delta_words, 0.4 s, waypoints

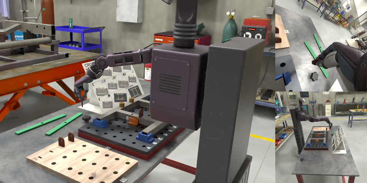R -246 455 1290, 0 100 1, -100 0 -2, 1, tips 11 31 105, 20 43 106, 5 46 105, -9 36 47, -18 35 42. Base. Camera 588, 1 31 95, 100 -3 0

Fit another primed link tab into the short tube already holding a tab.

R right 136 away 5 cw 27 close 1t505517494i499495497m500495498r500500500l500500500 B500500500
